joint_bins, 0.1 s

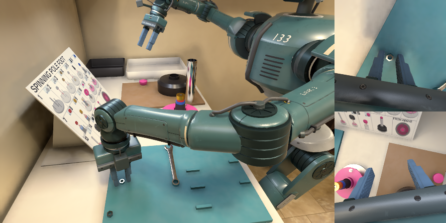R joints 127 72 -106 112 -81 74 15, 474 -303 273, 46 21 -86, 43 -90 1, 66. L joints 84 26 -95 64 -92 80 -35, 580 178 24, 1 0 -100, -96 -28 -1, 24. Torso joints 361. Base. Camera 517 580 477, -14 -85 -52, -99 16 0

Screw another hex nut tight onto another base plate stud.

128 128 128 128 128 128 128 153 128 128 128 128 128 128 128 3 128 128 128 128
